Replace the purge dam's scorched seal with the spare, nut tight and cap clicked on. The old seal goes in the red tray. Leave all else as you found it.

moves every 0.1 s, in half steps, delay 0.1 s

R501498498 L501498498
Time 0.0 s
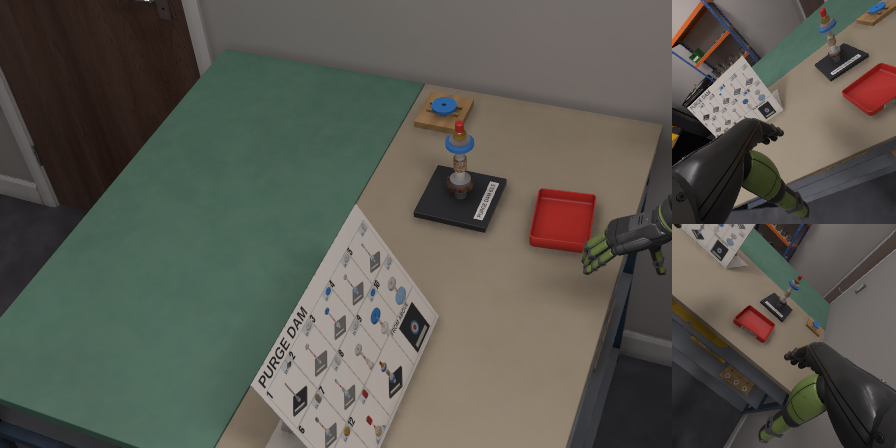C545 R658805611500600499405500531096t515488623i521606624m504606625r487607622l472604602e755773612 L594809529500600500595500470096t515512623i521394624m504394625r487393622l472396602e627799456

R501494498 L501494498
R501484496e500488500 L501486498e500488500
R501472496e500472500 L501474496e499474497
R501460498e500460500 L501460496e499462497
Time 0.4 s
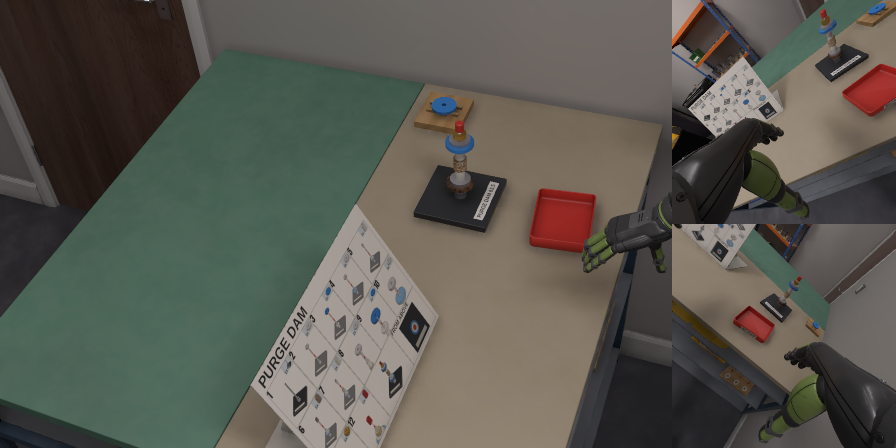C545 R658801611500600499405500531096t515488623i521606624m504606625r487607622l472604602e755771612 L594805529500600500595500470096t515512623i521394624m504394625r487393622l472396602e627796456

R501452498e500456500 L501452496e502456501
R501446498e499456497 L501446498e503452503
R501450496e499458497 L501450498e501456503
R501456496e500460500 L501456498e500460500
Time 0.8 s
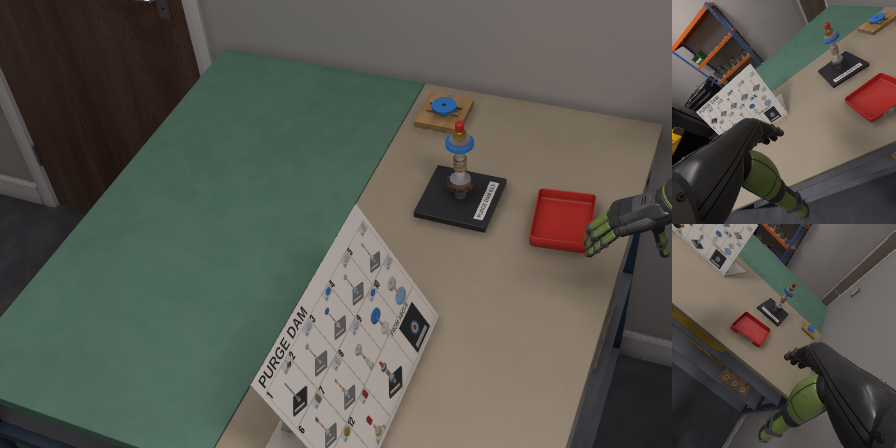C545 R658791611500600499405500531096t515488623i521606624m504606625r487607622l472604602e755761612 L594795529500600500595500470096t515512623i521394624m504394625r487393622l472396602e628787457

R501458498e500460500 L501458498e500460500
R501458498e500460500 L501458498e500458500
R501460498e500460500 L501460496e499460497
R501460496e500460500 L501460496e499460497
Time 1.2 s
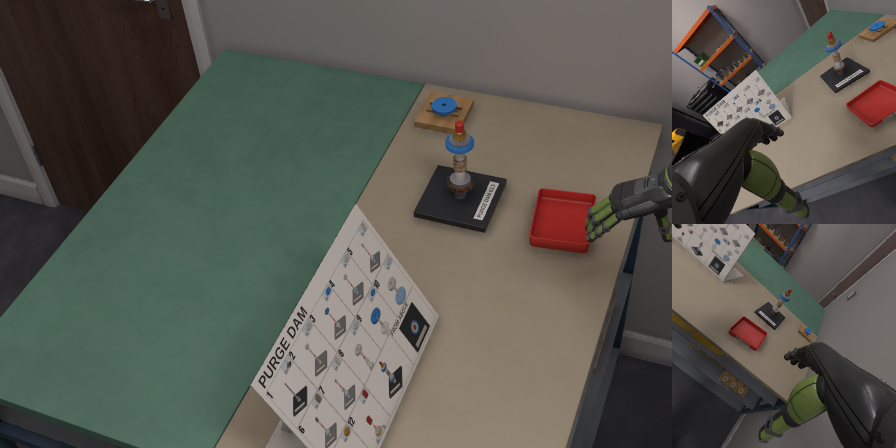C545 R658783611500600499405500531096t515488623i521606624m504606625r487607622l472604602e755752612 L594787529500600500595500470096t515512623i521394624m504394625r487393622l472396602e628778457

R501458496e500460500 L501458496e500460500
R501456496e500460500 L501456496e500460500
R503458497e500460500 L503458497e500460500
R503456499e500460500 L503458499e500460500
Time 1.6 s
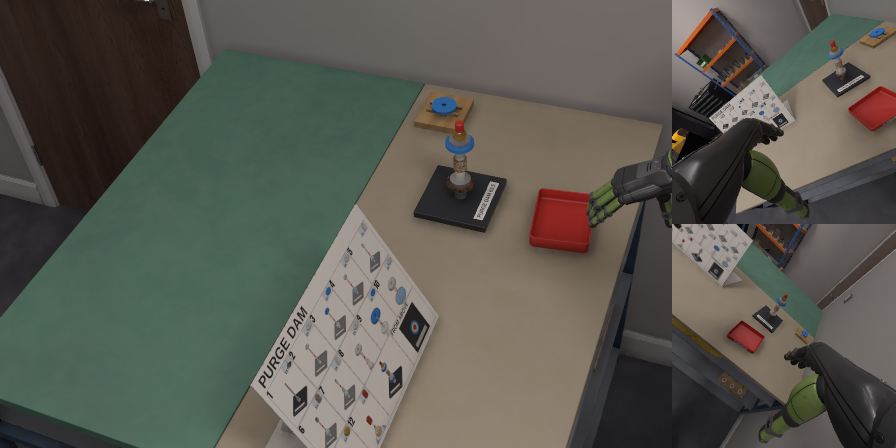C545 R658773611500600499405500531096t515488623i521606624m504606625r487607622l472604602e755744612 L594777529500600500595500470096t515512623i521394624m504394625r487393622l472396602e628769457

R503458499e500460500 L501460498e500460500
R501460496e499460502 L501460496e498462499
R501468496e501462503 L501466496e497466497
R501478496e503472503 L503478497e497476495
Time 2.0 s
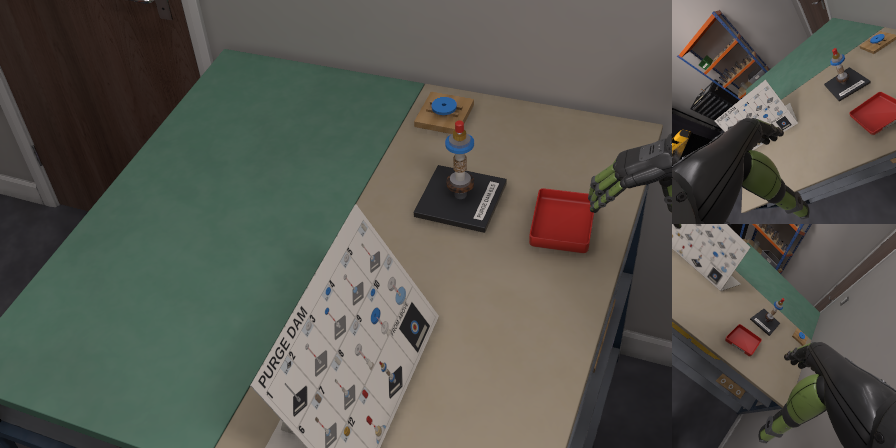C545 R658766611500600499405500531096t515488623i521606624m504606625r487607622l472604602e755735612 L594770529500600500595500470096t515512623i521394624m504394625r487393622l472396602e627761457

hold
hold
hold
hold
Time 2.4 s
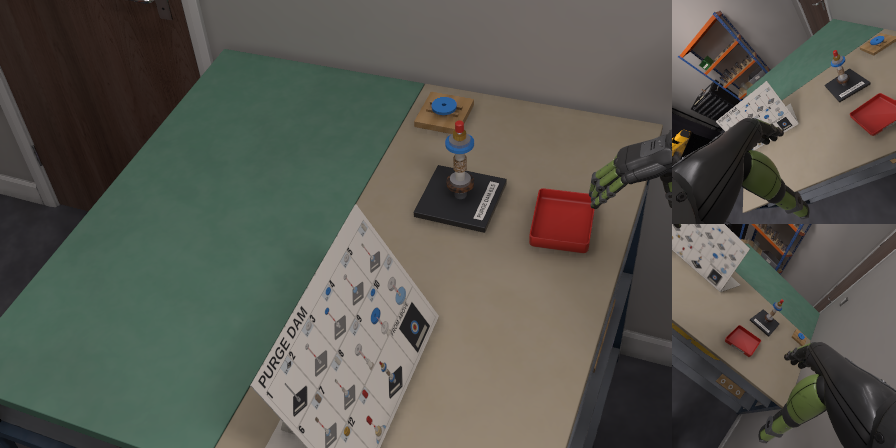C545 R658766611500600499405500531096t515488623i521606624m504606625r487607622l472604602e755734612 L594769529500600500595500470096t515512623i521394624m504394625r487393622l472396602e627760456

hold
R501488496
R501478496503498499500e492500506
R501464496e486504510
R501454496e484504510
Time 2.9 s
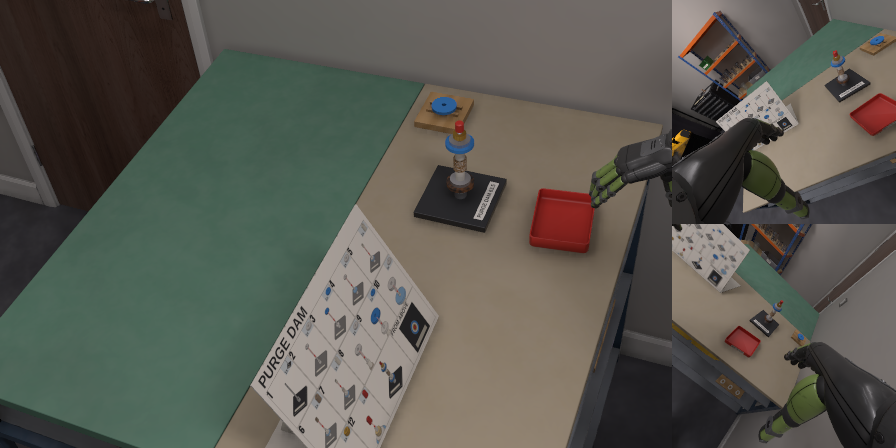C545 R658763611500600500405500530096t515488623i521606624m504606625r487607622l472604602e753734613 L594769529500600500595500470096t515512623i521394624m504394625r487393622l472396602e627759456

R501460496e485502508
R501472496e490500505
R503484497e495500503
hold
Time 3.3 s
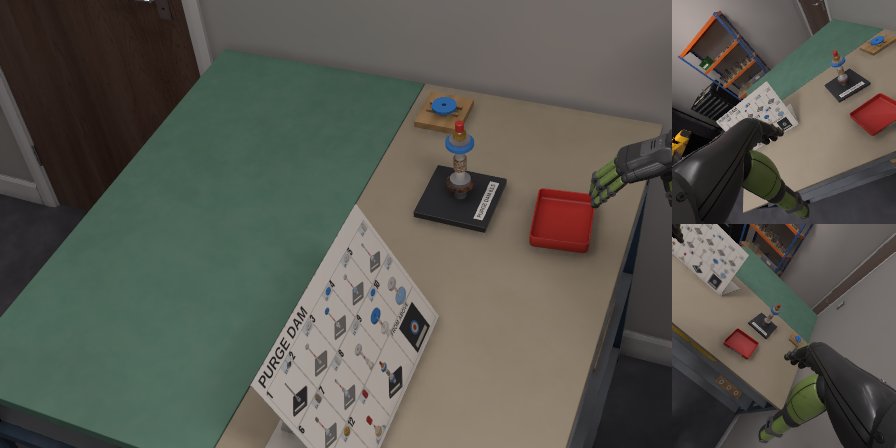C545 R658756611501600500405501530096t515488623i521606624m504606625r487607622l472604602e751734614 L594769529500600500595500470096t515512623i521394624m504394625r487393622l472396602e627759456

L501498496
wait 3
R501496496
R502494494
hold
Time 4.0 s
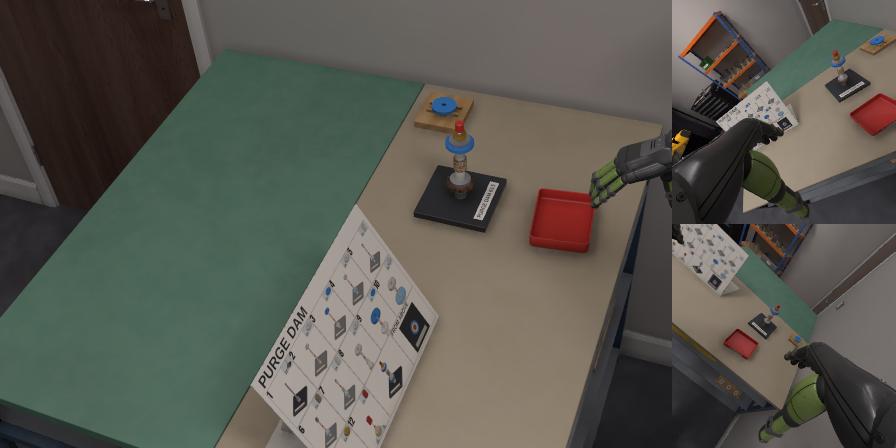C545 R658755611501600500405500530096t515488623i521606624m504606625r487607622l472604602e751734614 L594769529500600500595500470096t515512623i521394624m504394625r487393622l472396602e627759456

hold
hold
B502500503
B509500510
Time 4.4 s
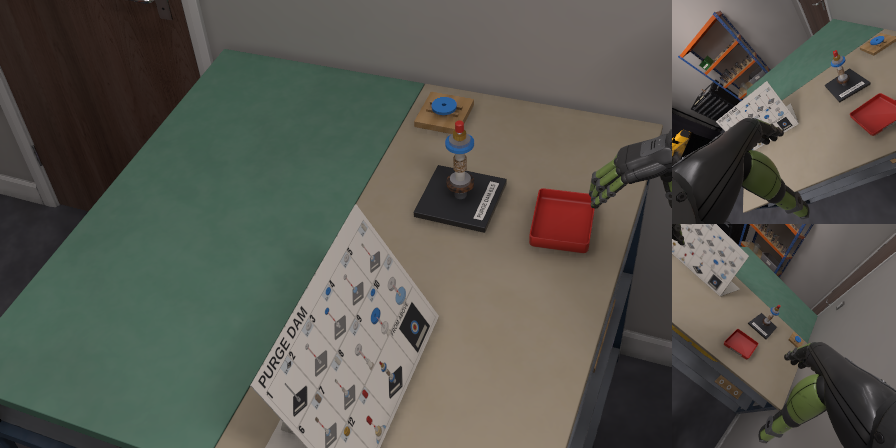C545 R657755611500600500404500529096t515488623i521606624m504606625r487607622l472604602e750734614 L594769528500600500596500471096t515512623i521394624m504394625r487393622l472396602e627759456

B519500521
B529500532
B538500542
B545500550
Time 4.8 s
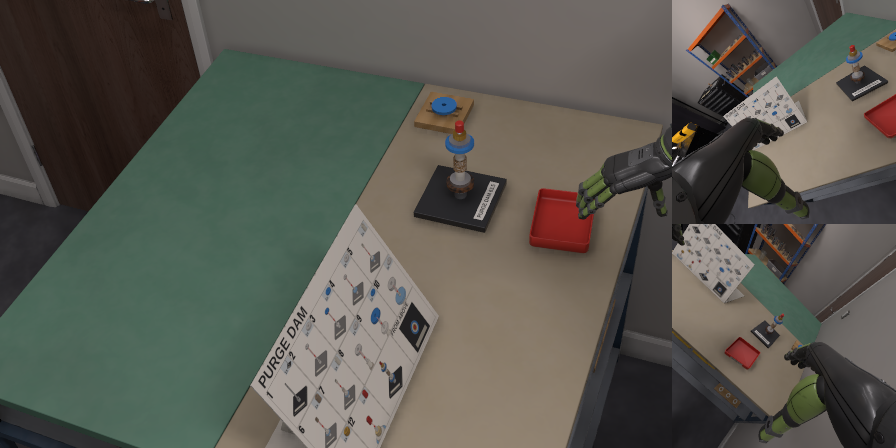C545 R639755608500600500402500521096t515488623i521606624m504606625r487607622l472604602e730734619 L583769520499600500598501479096t515512623i521394624m504394625r487393622l472396602e621760451

R494500498500500500500 B551501556
B554502560
B557502563
B556502563
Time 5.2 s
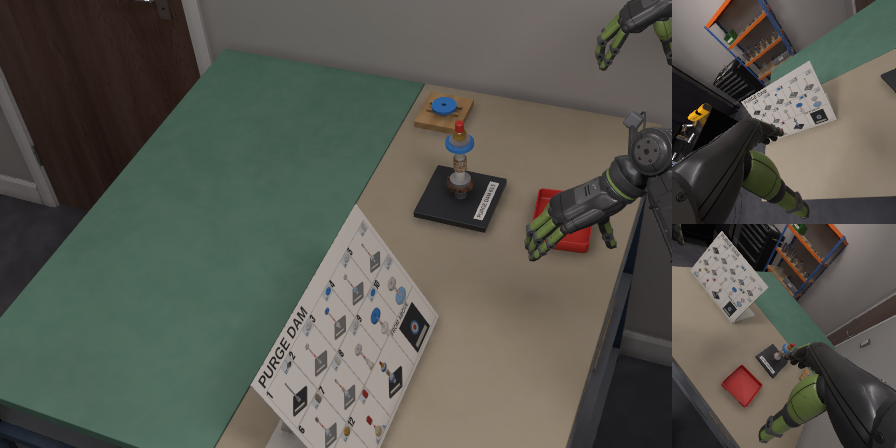C545 R599755596500600500400500503096t515488623i521606624m504606625r487607622l472604602e688734624 L559769500500600500600500497096t515512623i521394624m504394625r487393622l472396602e611760438

B555501561
B551501557
B546501551
B539501544
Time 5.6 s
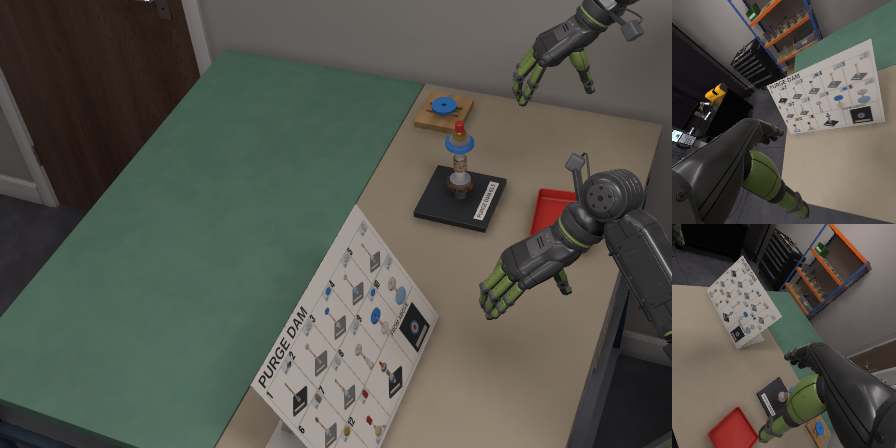C545 R563755579500600500401500486096t515488623i521606624m504606625r487607622l472604602e647734621 L541770477500600500599500514096t515512623i521394624m504394625r487393622l472396602e603759425

B531500535
B521500524
B511500512
hold
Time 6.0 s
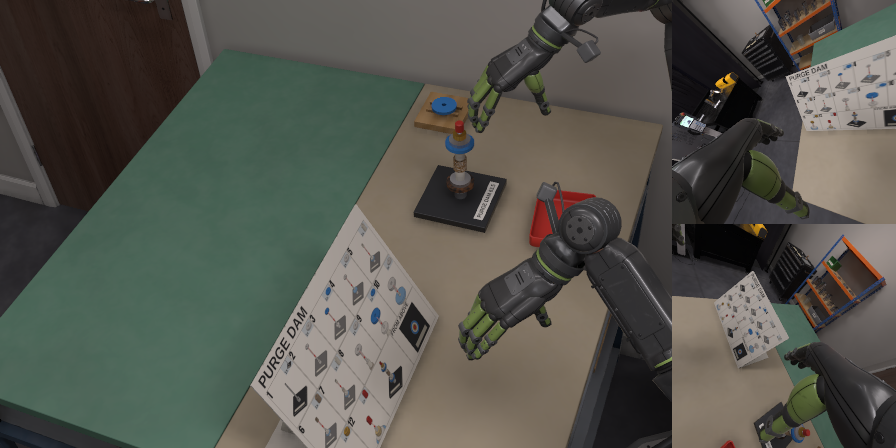C545 R549755568500600500402500478096t515488623i521606624m504606625r487607622l472604602e629734618 L535770465500600500598500522096t515512623i521394624m504394625r487393622l472396602e600759418

hold
hold
hold
hold
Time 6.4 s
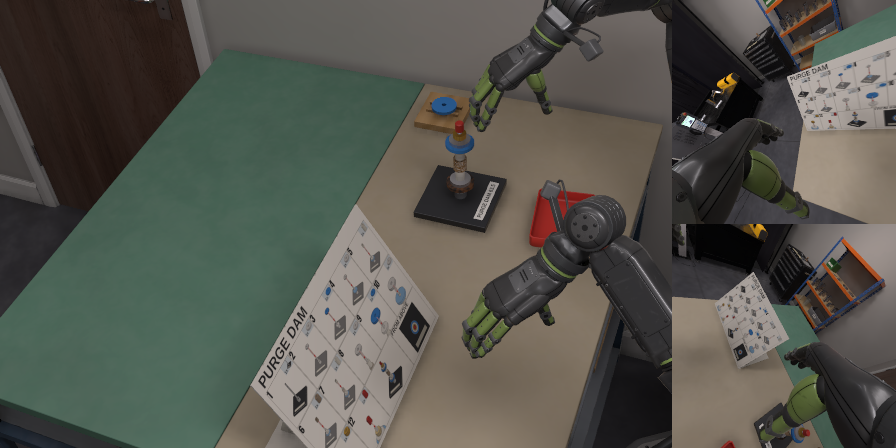C545 R551755569500600500402500478096t515488623i521606624m504606625r487607622l472604602e629734618 L536769466500600500598500522096t515512623i521394624m504394625r487393622l472396602e600759419

hold
hold
hold
hold
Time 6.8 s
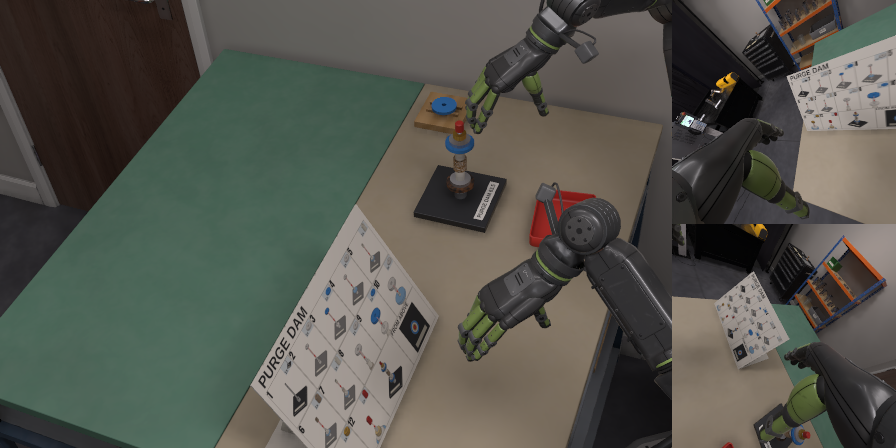C545 R550755569500600500402500478096t515488623i521606624m504606625r487607622l472604602e629734618 L535769466500600500598500522096t515512623i521394624m504394625r487393622l472396602e600759419

hold
hold
Ri501500500r500492501l500499501
Ri502500500m501500500r500462496l502480507
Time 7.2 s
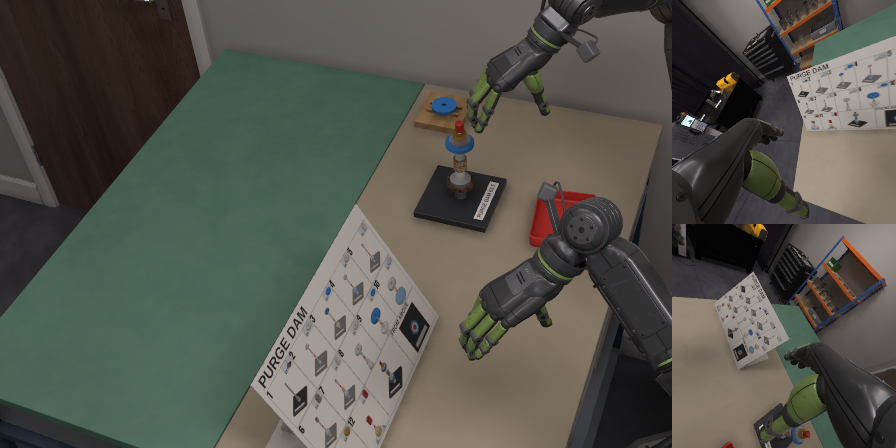C545 R550755569500600500402500478096t515488623i521606624m504606625r487605622l472604602e629734618 L535769466500600500598500522096t515512623i521394624m504394625r487393622l472396602e600759419

Rm502500500r502438471l505448498
Ri502500500m502500500r502448450l507438471
Rr503476452l505461452
Rl502488464
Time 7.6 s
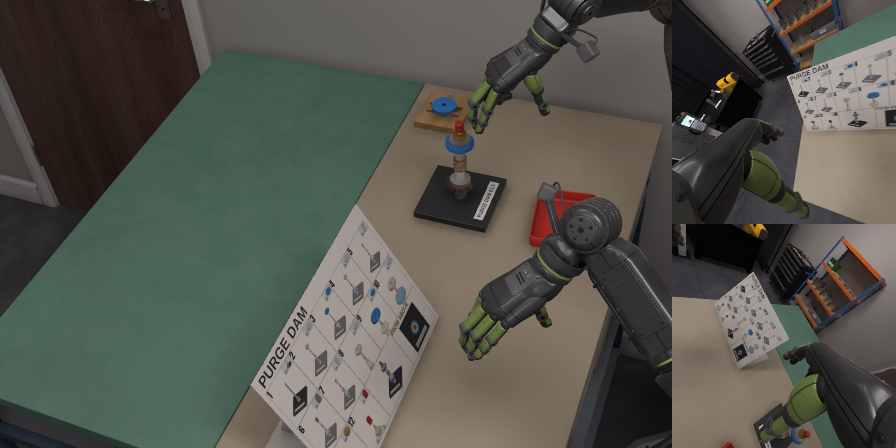C545 R550755569500600500402500478096t515488623i524605624m506606625r490540571l479538569e629734618 L535769466500600500598500522096t515512623i521394624m504394625r487393622l472396602e600759419

Rl500501484
Rr500500498
R501502504500502500500t500511501i500485501m500488500l500501497
R498508518500508500500t500512501
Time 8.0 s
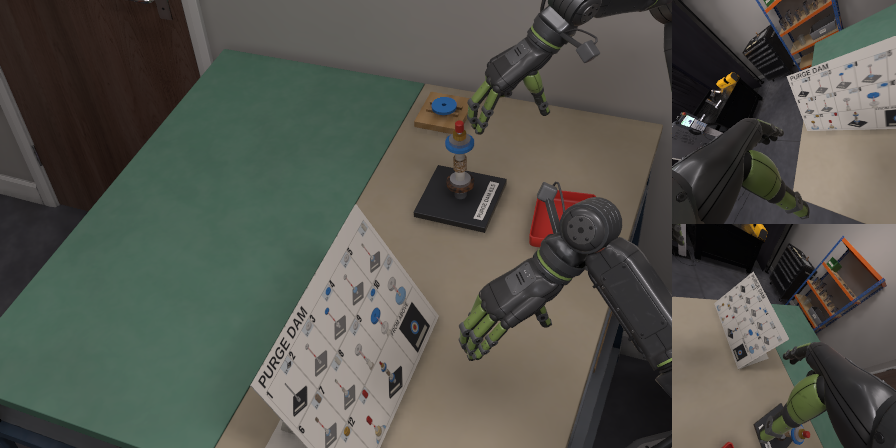C545 R549756570500600500402500480088t515494624i524596626m506599625r490540567l478539560e629734618 L535769466500600500598500522096t515512623i521394624m504394625r487393622l472396602e600759419

R494520540499516502500t500513501i500488500m500488500
R486536565499524502500t500512500i500489500m500488500
R483546583500530500500t500512500i500488500m500488500
R480550590502534501500t500511500i500490500m500488500
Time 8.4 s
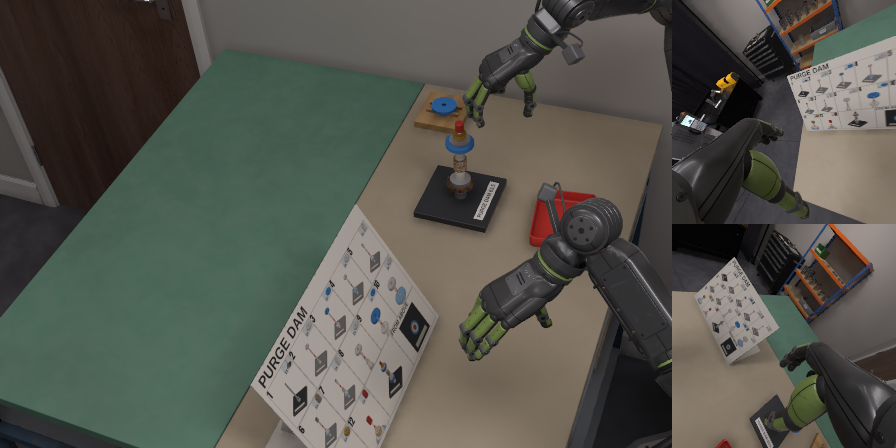C545 R546763582500600499400500495061t515508624i524582626m506586625r490540566l478539560e631739623 L535769466500600500598500522096t515512623i521394624m504394625r487393622l472396602e600759419

R480550592502536501500t500504500m500495500
R480550592502536501500t500503500m500495500
R480550592502534501500t500503500
R480550592502534501500t500499500m500499500e502518513
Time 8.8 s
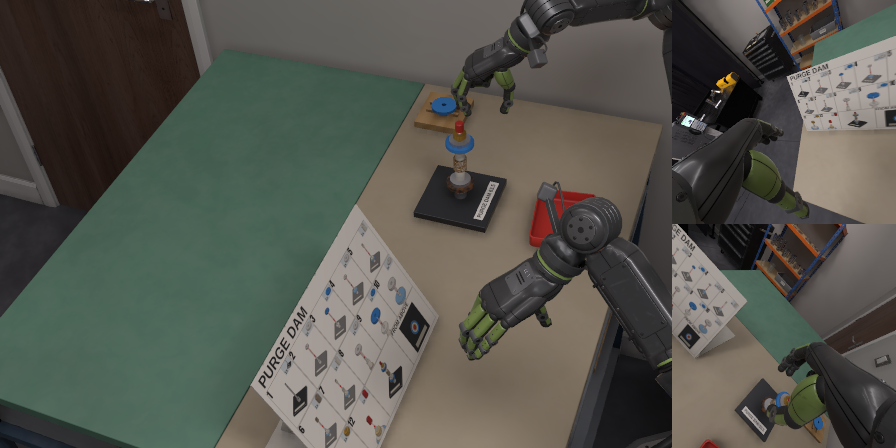C545 R540776605500600500403500524049t515514624i524578626m506578625r490540566l478539560e632746629 L535769466500600500598500522096t515512623i521394624m504394625r487393622l472396602e600759419

R480550592502536501500t501511499i499494499m500494499r500500498l501500499
R480550592502536501500t500501500i500499500m500499500r500500499l501500500
R481552586502532501500t500513498i499495499m500494498r500500498l500500499
R483554574502528501500t499497500i500503500m500502500r500500501l500500501
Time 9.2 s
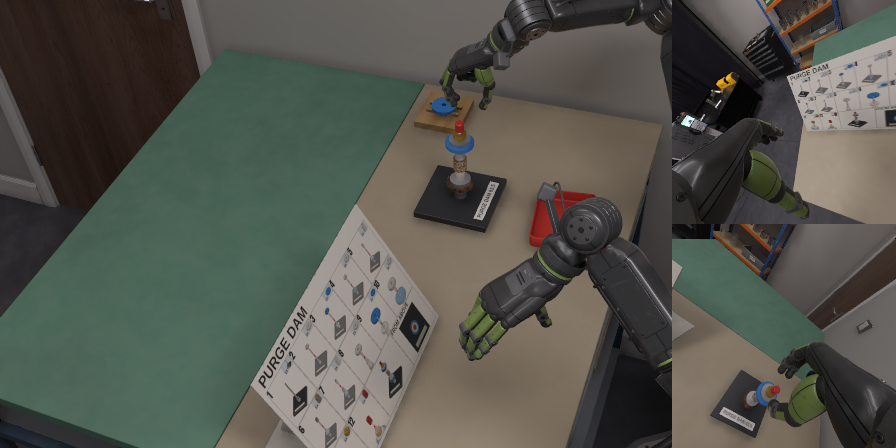C545 R536787622500600500411500545040t515520624i523574625m506575625r490540565l479539559e631750631 L535769466500600500598500522096t515512623i521394624m504394625r487393622l472396602e600759419

R488550551502520501500
R497542524500510500500m500504501
R503526505
R503510499
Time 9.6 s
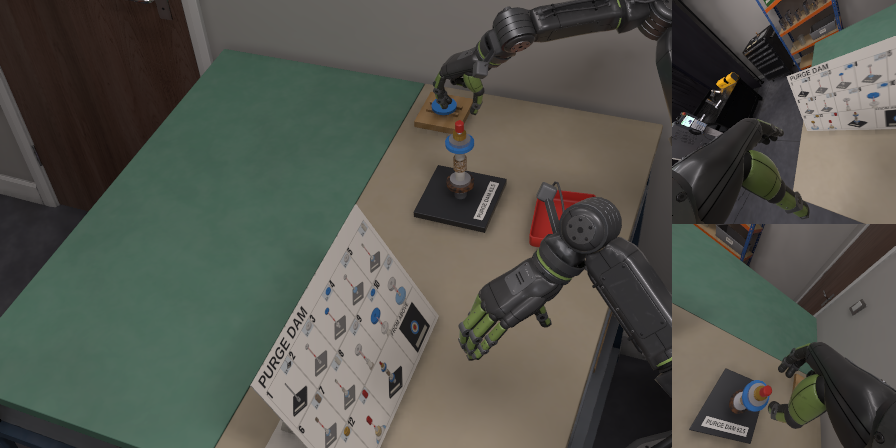C545 R534796629500600500416501554045t515517624i523577625m506577625r490540566l479539560e630753633 L535769466500600500598500522096t515512623i521394624m504394625r487393622l472396602e600760419

R503500497502500501500
hold
R503496499
hold
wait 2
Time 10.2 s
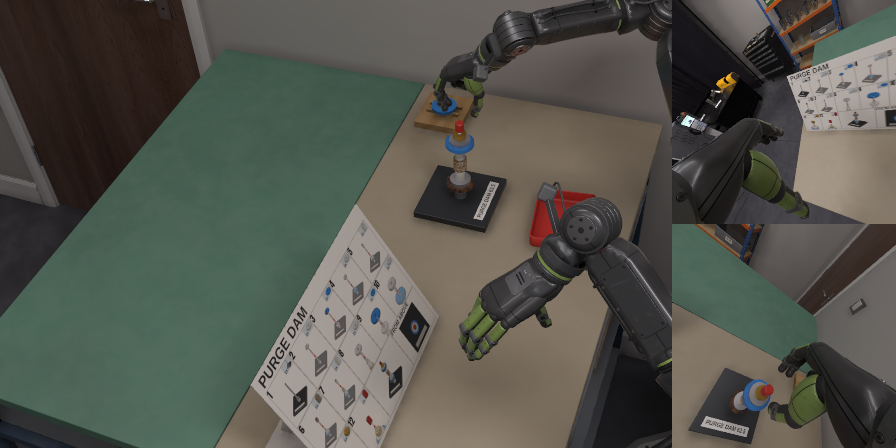C545 R534797629500600500416500554046t515516624i523577625m506577625r490540566l479539560e630753633 L535769466500600500598500522096t515512623i521394624m504394625r487393622l472396602e600759419

R503508497t500505500i500496500m500495500e501498498
R501520496
R501534498t500505500i500496500m500495500
R501542498t500504500i500496500m500495500 L503498499
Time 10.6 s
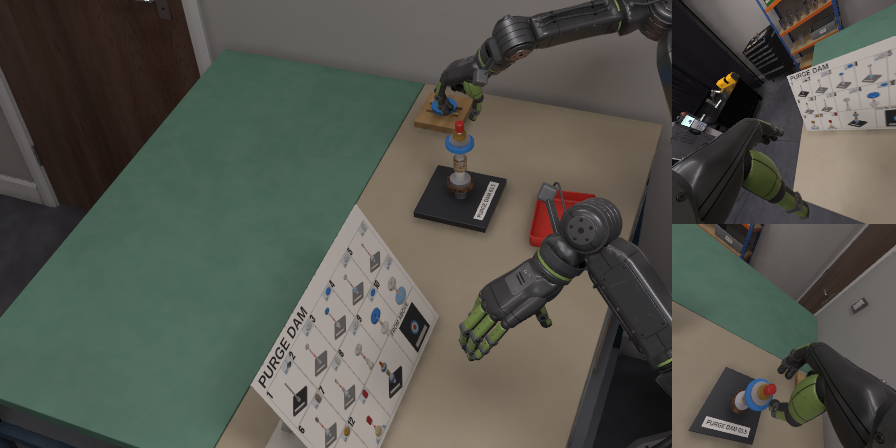C545 R533801629500600500416500554037t515521624i523573625m506572625r490540566l479539560e629754633 L535769466500600500598500522096t515512623i521394624m504394625r487393622l472396602e600760419

R501538498t500504500i500496500m500495500
R503524499t500504500i500496500m500495500
R503510497t500504500i500496500m500495500
R503500497t500504500i500496500m500495500
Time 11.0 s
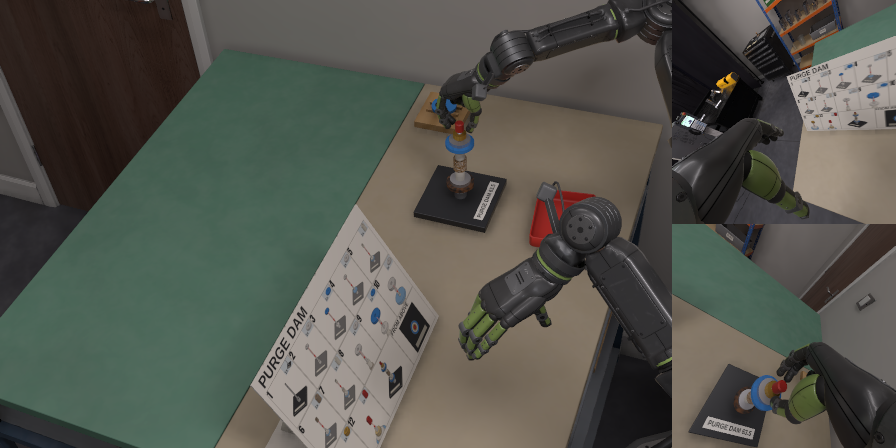C545 R533808629500600500416500554025t515526624i523567625m506565625r490540566l479539560e629756634 L535769466500600500598500522096t515512623i521394624m504394625r487393622l472396602e600760419

Rt500504500i500496500m500495500
Rt500504500i500496500m500495500
Rt500504500i500496500m500495500
Rt500504500i500496500m500495500
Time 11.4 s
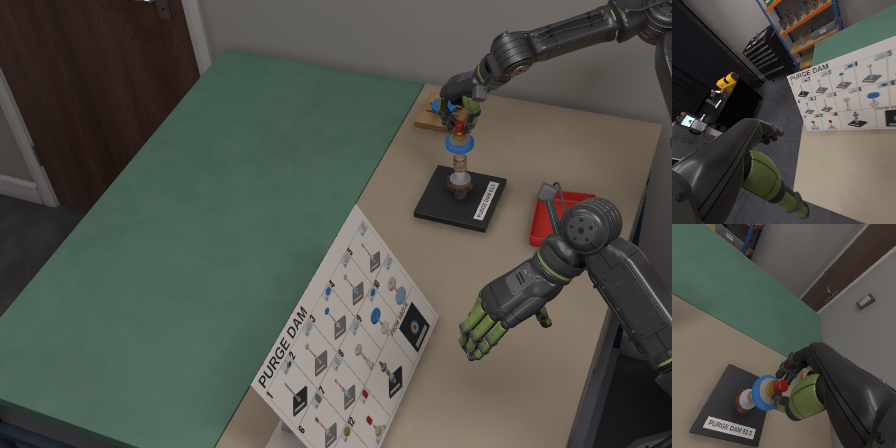C545 R533808629500600500416500553015t515531624i523562625m506559625r490540566l479539560e629756634 L535769466500600500598500522096t515512623i521394624m504394625r487393622l472396602e600760419

Rt500504500i500496500m500495500
Rt500499500i500496500m500500499
Rt500499500i500496500m500501499
Rt500506498i500499499m500496498
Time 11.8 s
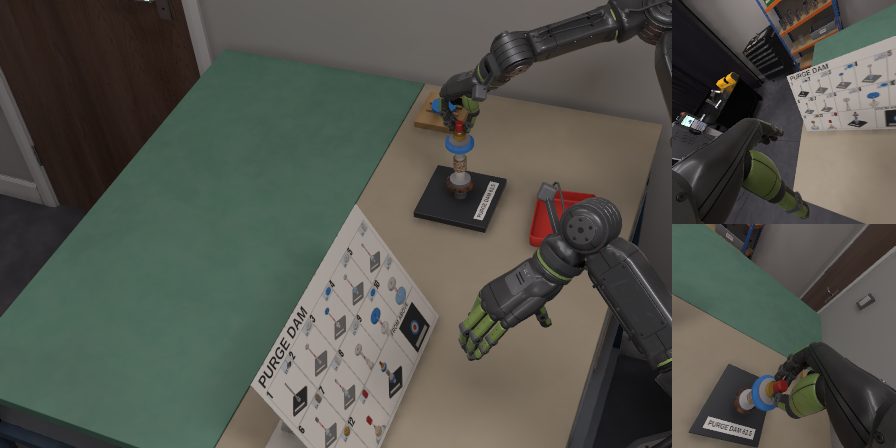C545 R533808629500600500416500553014t515531625i524559626m506559625r490540566l479539560e629756634 L535769466500600500598500522096t515512623i521394624m504394625r487393622l472396602e600760419

Rt501518495i499494498m500490497r500500497l500500498
Rt502524492i498490496m499487495
Rt502522492r500500497l501500497
R503494499r500500497
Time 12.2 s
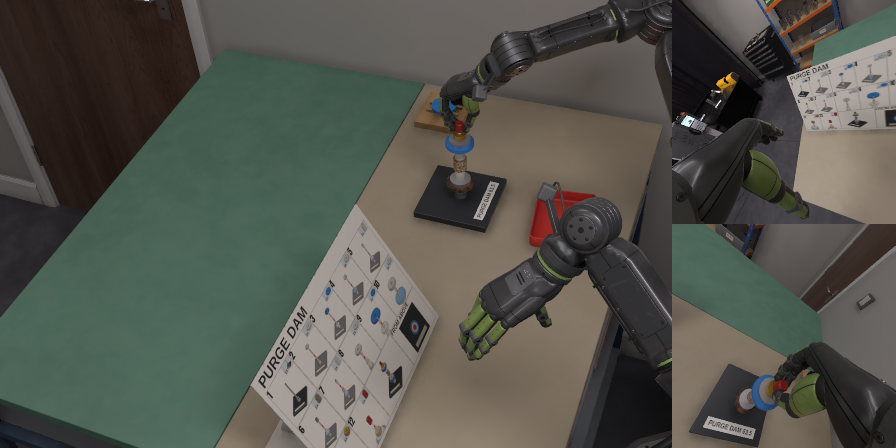C545 R533808629500600500416500553009t515534624i524558625m505557625r490540563l479540558e629756634 L535769466500600500598500522096t515512623i521394624m504394625r487393622l472396602e600760419

R503490499r500500497l501501498
R503486499r500500497l500500498
R503484499t502524491i498489496m500487494r500500497l500500498
R503482499t502527489i498487495m500486493l500500498
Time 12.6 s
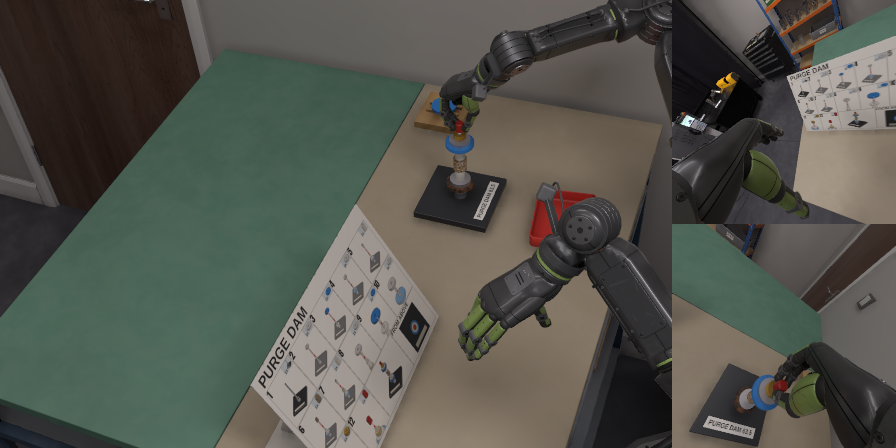C545 R533806629500600500415500553008t516534624i524558625m505557625r490540560l479540555e629756634 L535769466500600500598500522096t515512623i521394624m504394625r487393622l472396602e600760419

Rt502529487i497486494m500485492r500501497l500501498
R503496499t501522491i498490496m500488493l500501498
Rt501519493i498491497m501488494l500501498
Rr499501499l500501498
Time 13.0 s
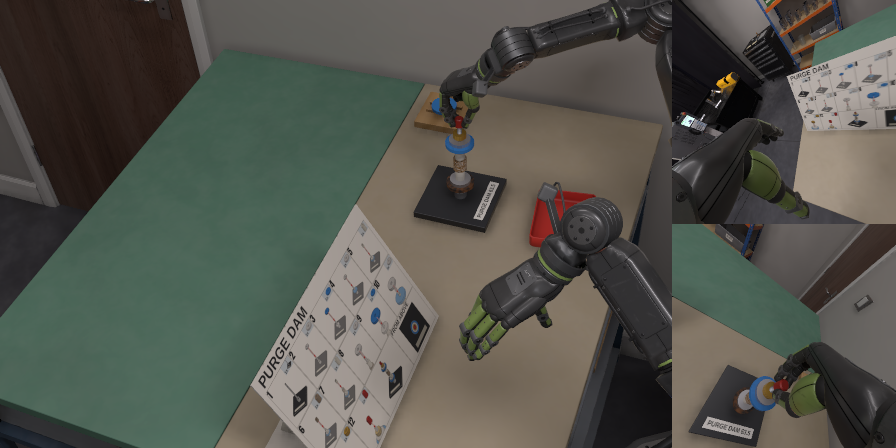C545 R533805629500600500416500554008t516535624i524558625m506557625r490541557l478541552e629755634 L535769466500600500598500522096t515512623i521394624m504394625r487393622l472396602e600760419

hold
R503496497t499518493i498493497m499489494r500501499
R504486495t499515495i498494498m499490495r500502499
R502474492t499512496i498495498m499491496
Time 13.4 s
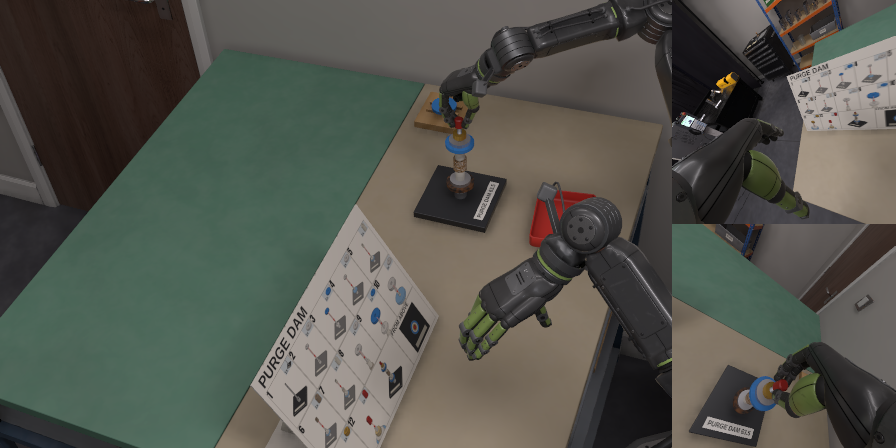C545 R533804628500600500416500554009t516534624i524559625m506557626r490543556l478542551e629755634 L535769466500600500598500522096t515512623i521394624m504394625r487393622l472396602e600760419

R500468481t499510496m500492496
R497470463t498510497i499496498
R493490443t498509498i499496499m500493497
R491518428i499497499m500494497
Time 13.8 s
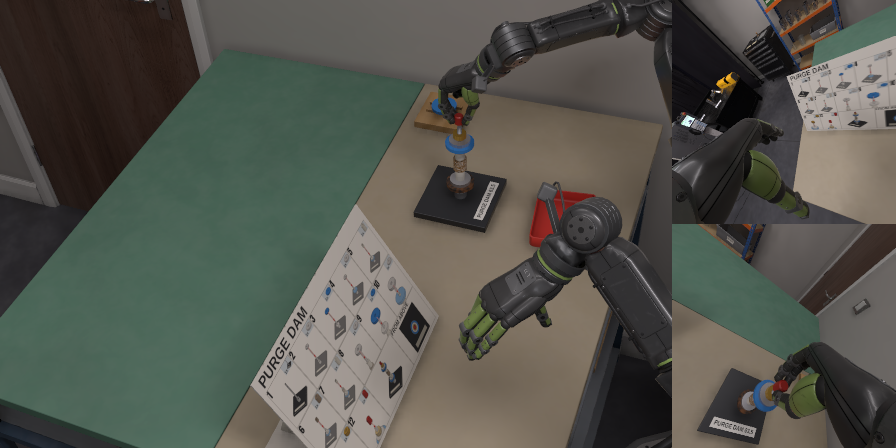C545 R532800621500600500416500554010t515533624i523558625m506557625r490543556l478542551e626751631 L535769466500600500598500522096t515512623i521394624m504394625r487393622l472396602e600760419

R491548428t500510497
R493570435t500511496m500493497
R494580439t500512496e457498489
R493584441i500496499e450500486
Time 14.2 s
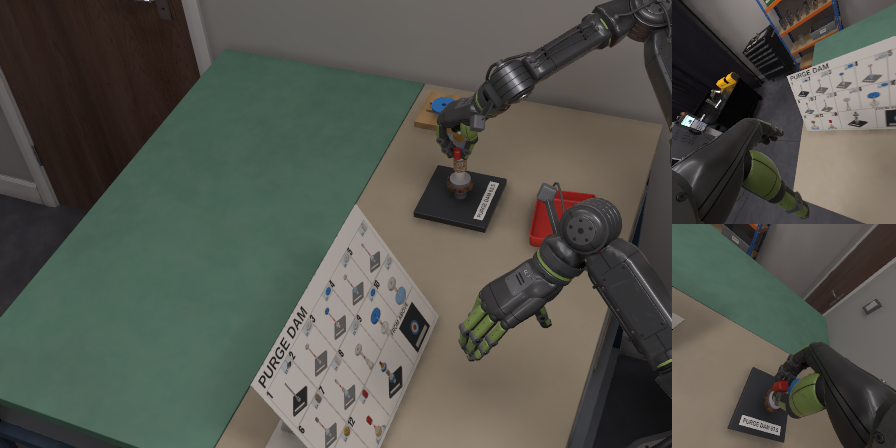C545 R530814607500600501416500554010t515533624i523559625m506557626r490543556l478542551e618749628 L535769466500600500598500522096t515512623i521394624m504394625r487393622l472396602e600759419

R494586444t500510497e444506485
R495588450t500511497m499492496e442512484
R497592457e440518485
R498594466e440526485
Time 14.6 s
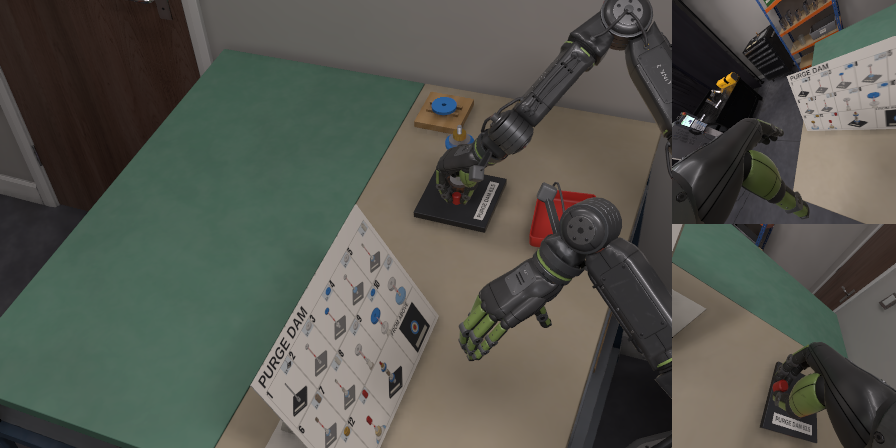C545 R529836596500600501416500554010t515533624i524558625m506557625r490543556l478542551e605752624 L535769466500600500598500522096t515512623i521394624m504394625r487393622l472396602e600759419

R498594472e440532485
R500592479497500501500e445536487
R502574488
R502556494
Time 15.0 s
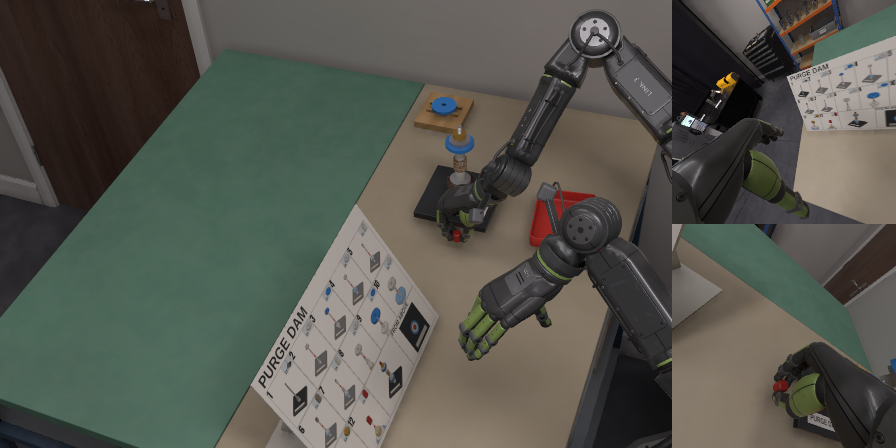C545 R528853593500600500416500554010t515533624i524558625m506557625r490543556l478542551e594759621 L535769466500600500598500522096t515512623i521394624m504394625r487393622l472396602e600759419

R503534499
R504518499t500508498i499499499m500494497
hold
R502506501t501508498i499498499m500493497
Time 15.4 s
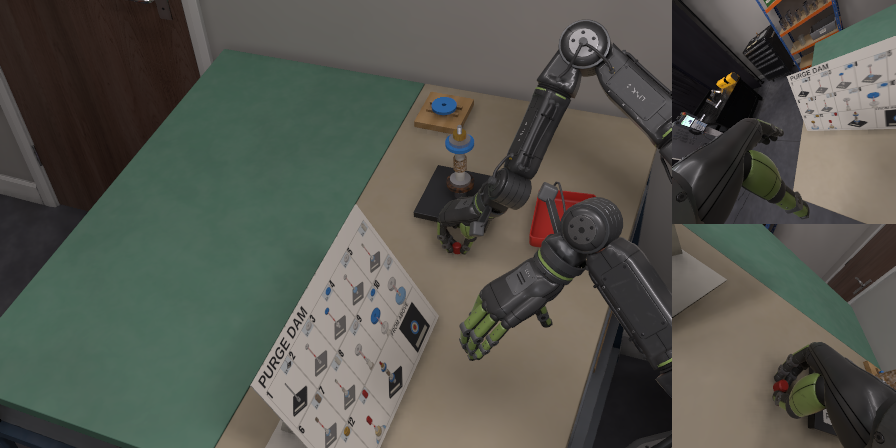C545 R528857592499600500416500554010t514534624i524559625m506558625r490543556l478542551e592761621 L535769466500600500598500522096t515512623i521394624m504394625r487393622l472396602e600759419

Rt501509498i499496499m500491496
Rt501510497i499495499
Ri499496499
R504510501t502511497
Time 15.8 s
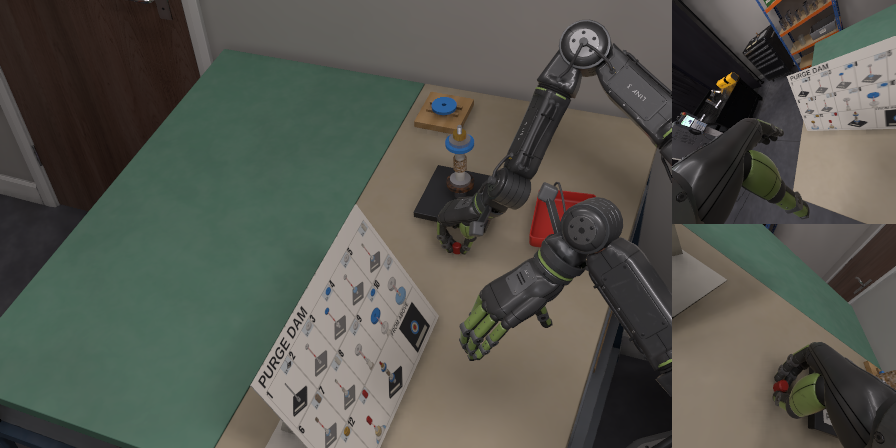C545 R528857592500600500416500554010t514533624i524558625m506557625r490543556l478542551e591761621 L535769466500600500598500522096t515512623i521394624m504394625r487393622l472396602e600759419

R504512501
R504514501
hold
Rm500493498
hold
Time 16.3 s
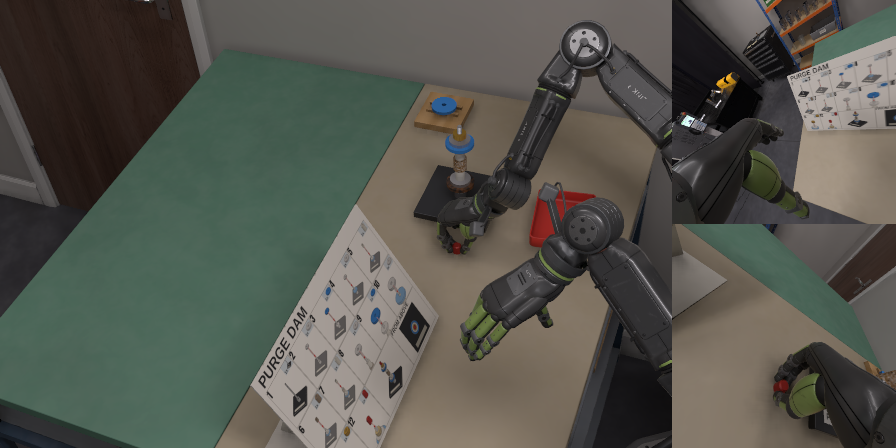C545 R528857592499600500416500554010t513533624i523558625m506558625r490543556l478542551e591761621 L536769466500600500598500522096t515512623i521394624m504394625r487393622l472396602e600760419

hold
R504516501
R504520501
hold
hold
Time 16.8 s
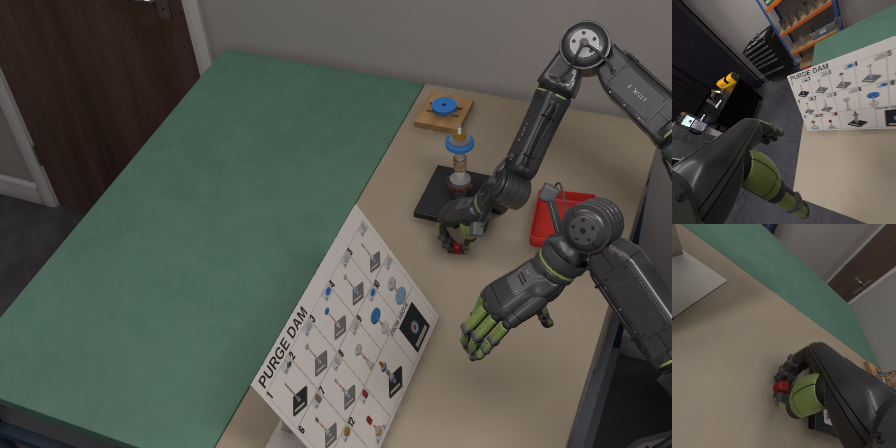C545 R528857592499600500416499554010t513533624i523558625m506557626r490543556l478542551e591761621 L536769466500600500598500522096t515512623i521394624m504394625r487393622l472396602e600760419

hold
R504510501501498498500t501506499i500498500m500497499
R504502501t500501500i500500501m500499500
R504500501t500498500i500502500m500502500
R504498501t500496500i500504500m500504500
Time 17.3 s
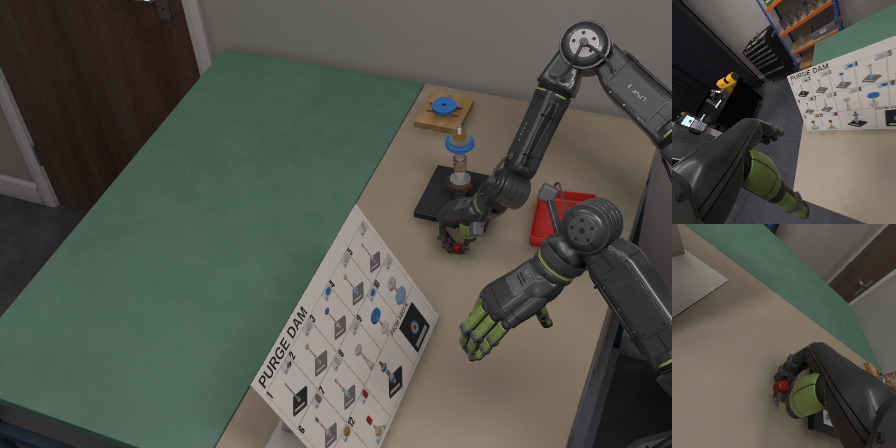C545 R528857592500600500415500553012t513532624i524559626m506558626r490543556l478542551e592761621 L535769466500600500598500522096t515512623i521394624m504394625r487393622l472396602e600760419

R506484500t500490500i500512500m500514500r500499502l500499501
R506464500t501487500i500512500m500516500r500497503l501497503
R505438506500506500500t501493500i500507500m500509500r500499505l501498505
R506422514500514500500t501499500m500502500r500499503l500499503
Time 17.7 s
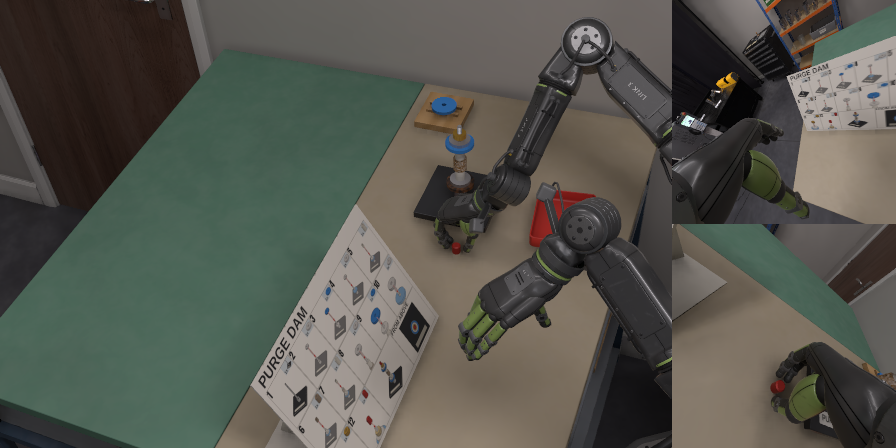C545 R528853593500600500416500554035t514522624i524570625m506572626r490541558l479540553e595758622 L535769466500600500598500522096t515512623i521394624m504394625r487393622l472396602e600759419

R507418523502526501500m500498500r500500502l500500502
R507420531502534501500r500499505l500500502e526462491
R507420538500538500500e524462489
R507420538500538500500l501500502
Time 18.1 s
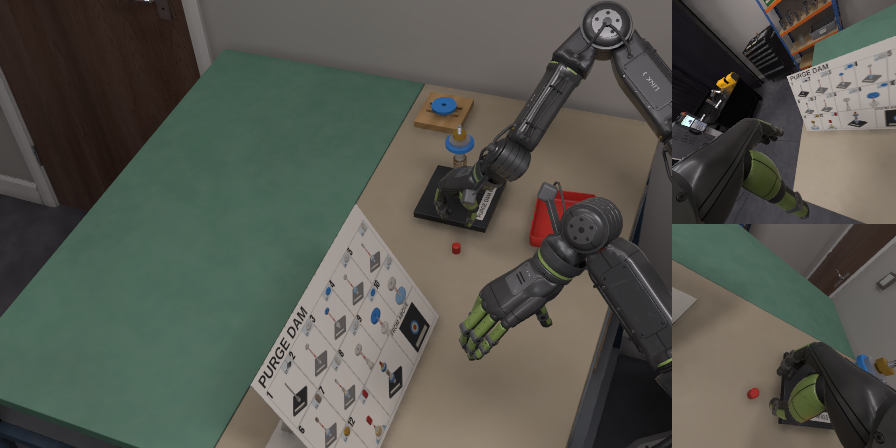C545 R529834600500600500431500572034t515522624i524571625m506571626r490540565l478539557e602750622 L535769466500600500598500522096t515512623i521394624m504394625r487393622l472396602e600759419

R508420536500538500500
R508420536501538498500r500500501l500500502
R508420536501538498500l500500502
R508420536502538501500
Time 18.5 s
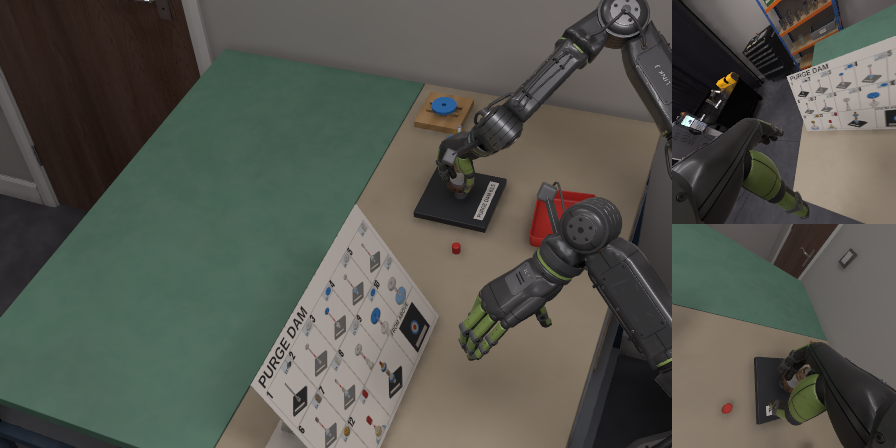C545 R530819607500600499451501587034t515522624i524571625m506571626r490540566l479539559e607744620 L535769466500600500598500522096t515512623i521394624m504394625r487393622l472396602e600759419

R508420536502538501500
R509424538500538500500
R510442547500538500500
R512460556503538499500
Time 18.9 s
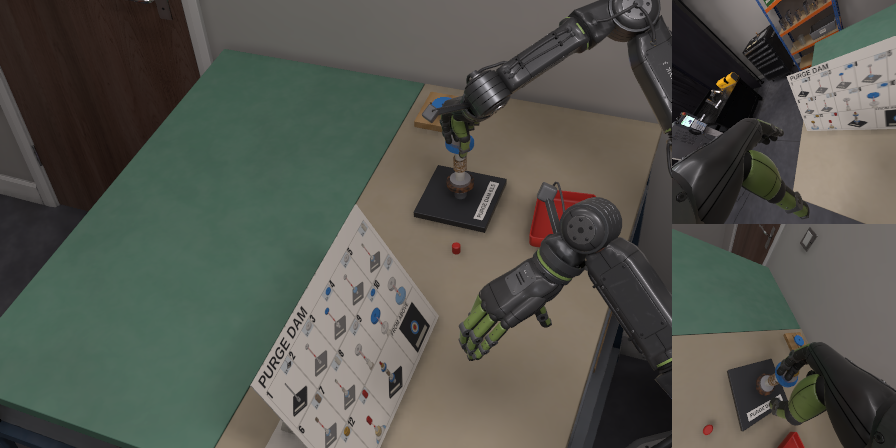C545 R531803616500600499478500598034t515522624i524571625m506571626r490540566l479539560e609740617 L535769466500600500598500522096t515512623i521394624m504394625r487393622l472396602e600759419

R511492558503536499500
R509522551500536500500
R506546533500534500500
R505552512502532501500
